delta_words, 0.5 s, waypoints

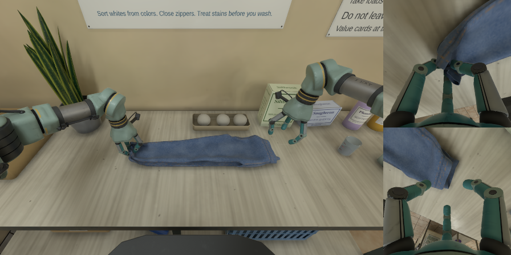R 348 462 478, -14 99 0, 99 14 -3, 71, tips 0 -44 146, 38 22 147, -38 22 147. L -249 549 462, 3 100 0, 99 -3 10, 5, tips 0 14 145, 10 -5 146, -7 -2 147. Base. Head 0 42. Camera 1447, 0 67 74, 100 0 0

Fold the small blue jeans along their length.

R right 0 open 1t500500500i500500500m500500500 L right 20 up 39 cw 1 open 29t500474483i465520467m536519465 B500500500
